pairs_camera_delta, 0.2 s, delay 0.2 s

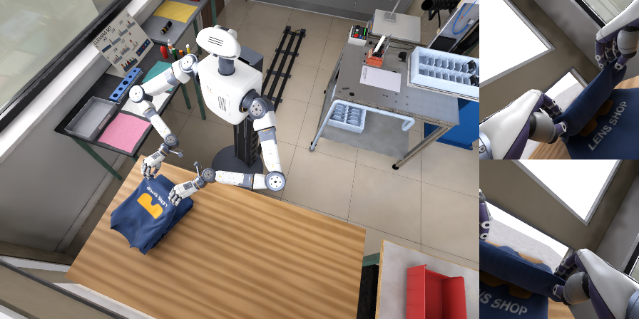R -475 94 1289, -33 88 35, -54 13 -83, 6, tips 14 37 124, 22 57 125, 4 58 125, -13 54 123, -28 54 109. L -331 200 1232, -54 68 50, 70 2 71, 4, tips 19 -41 123, 21 -60 126, 4 -59 125, -13 -54 122, -27 -55 109. Base. Camera 1333, -1 -48 -88

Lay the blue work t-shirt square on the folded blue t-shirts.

R: position x=+9 y=-1 z=+18 rotation rx=-0.5 ry=-0.6 rz=+0.3 grip=-6 thumb thumb_x=+3 thumb_y=+15 thumb_z=-5 index index_x=-1 index_y=-9 index_z=-3 middle middle_x=+0 middle_y=-3 middle_z=-1 ring ring_x=+0 ring_y=-2 ring_z=-1 | L: position x=+9 y=-1 z=+19 rotation rx=-0.8 ry=-0.6 rz=+0.3 grip=-4 thumb thumb_x=-2 thumb_y=-12 thumb_z=-4 index index_x=+0 index_y=+12 index_z=-4 middle middle_x=+0 middle_y=+3 middle_z=-1 ring ring_x=+0 ring_y=+0 ring_z=-1 little little_x=+0 little_y=+0 little_z=+0 | base forward=+0 left=+0 turn_left=+0.0
